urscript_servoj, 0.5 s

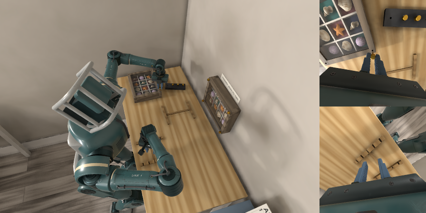R joints 106 16 -106 128 -85 72 38, 272 -20 122, 2 -1 -100, -95 31 -2, 31. L joints 73 91 -78 105 -91 85 86, 360 488 109, 0 1 -100, 95 -31 0, 13. Torso joints 349. Base. Camera 284 -539 1180, 4 62 -78, 100 -7 0
servoj([1.8512, 0.2718, -1.8487, 2.2344, -1.4907, 1.2632, 0.6617]) # right
rq_move(184) # right
servoj([1.2777, 1.5852, -1.3689, 1.8273, -1.5957, 1.4832, 1.5039]) # left
rq_move(224) # left
set_torso([0.349])
set_base([0.000, 0.000, 0.0000])

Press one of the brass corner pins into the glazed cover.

servoj([1.2545, 1.5848, -1.3849, 1.8230, -1.6053, 1.4451, 1.5014]) # left
rq_move(255) # left
set_base([0.000, 0.000, 0.0001])
